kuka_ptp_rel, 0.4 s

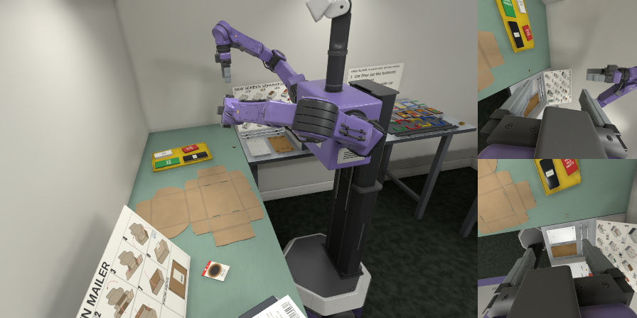R joints 169 72 43 96 40 164 126, 392 -437 1233, 0 0 -100, 0 -100 0, 94. L joints 125 29 65 109 12 -19 4, 447 -129 1172, 7 -94 -33, -25 -33 91, 94. Torso joints 753. Base. Camera 554 898 1555, -12 -85 -51, -98 18 -7

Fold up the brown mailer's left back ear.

R: PTP_REL {A1 -0.02, A2 0.10, A3 0.01, A4 0.09, A5 -0.03, A6 -0.03, A7 0.06}
L: PTP_REL {A1 -0.34, A2 3.34, A3 -0.73, A4 0.21, A5 -21.02, A6 -25.22, A7 34.24}
